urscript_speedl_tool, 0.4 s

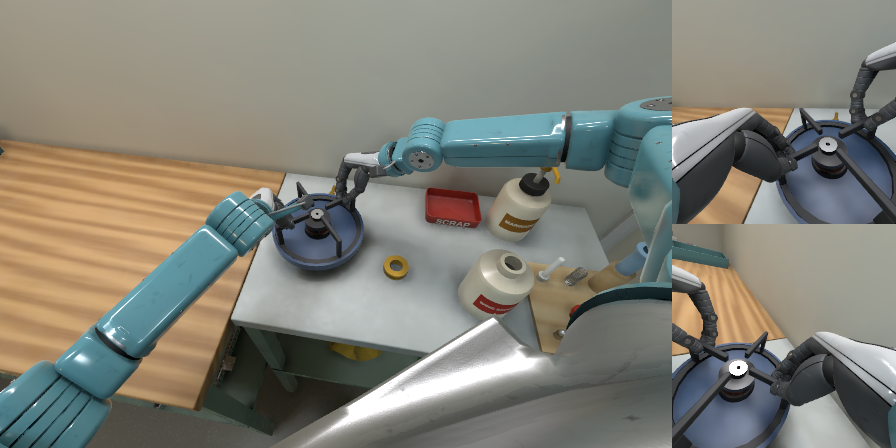R 19 497 465, -34 92 -20, -50 0 86, 1, tips 15 38 124, 23 54 126, 6 54 125. L -99 498 394, 36 91 22, 51 0 -86, 2, tips 15 -38 124, 21 -55 125, 5 -55 125. Base. Head -28 52. Camera 607, 0 79 61, 100 0 0

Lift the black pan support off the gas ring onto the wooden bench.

speedl(in_tool([0.027, 0.001, -0.062, 0.00, 0.00, 0.00]), a=5) # right
rq_move(255) # right
set_thumb([0.000, 0.000, 0.000]) # right
set_index([0.000, 0.000, 0.000]) # right
set_middle([0.000, 0.000, 0.000]) # right
speedl(in_tool([0.028, 0.000, -0.061, 0.00, 0.00, 0.00]), a=5) # left
rq_move(254) # left
set_thumb([0.000, 0.000, 0.000]) # left
set_index([0.000, 0.000, 0.000]) # left
set_middle([0.000, 0.000, 0.000]) # left
set_base([0.000, 0.000, 0.000])
set_head([0.00, 0.00])
